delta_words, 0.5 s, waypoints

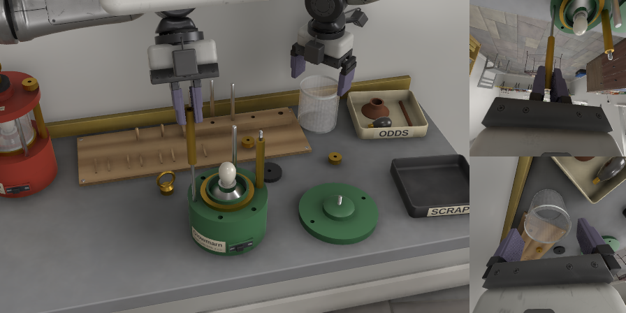R 168 683 1034, 0 100 0, 80 0 -60, 94. L -69 542 725, 11 85 -52, 98 0 20, 13. Base. Camera 786, 0 65 76, 100 0 0

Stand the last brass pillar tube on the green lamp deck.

R right 0 L down 6 tipaway 0 close 4 B500500500
